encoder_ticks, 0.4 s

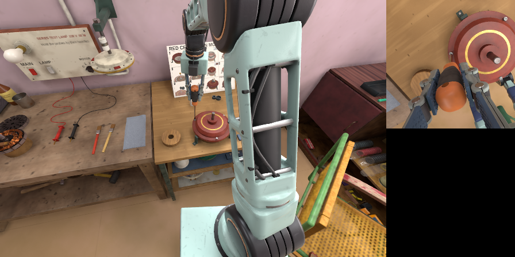R joints -19 26 -10 89 4 65 -162, 537 105 225, 0 -1 -100, -16 -99 1, 31. Torso joints 419. Base. Camera -4 132 669, 62 -2 -78, -4 -100 0
1829,2346,1936,3063,2097,2791,204,31,419,0,0,2048

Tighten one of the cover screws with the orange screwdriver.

1787,2357,1877,3068,2128,2783,530,1,419,0,0,2048
